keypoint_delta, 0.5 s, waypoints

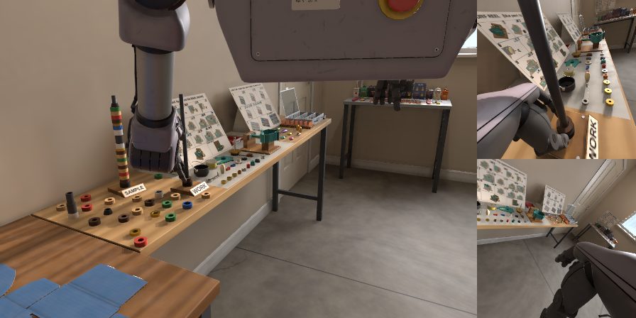R 409 140 934, 0 100 0, 0 0 100, 96, tips 15 -12 123, 26 105 124, 5 106 125, -16 106 122, -40 102 103. L -198 400 1084, 37 93 3, 18 -4 -98, 18, tips 16 -23 125, 22 -67 125, 5 -44 66, -12 -41 58, -27 -39 53. Base. Camera 445, -1 30 95, 100 2 0

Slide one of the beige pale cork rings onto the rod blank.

R500500500 L437487420506499494491501522t500511500i501487500m500500506r500501506l500501506 B500500500
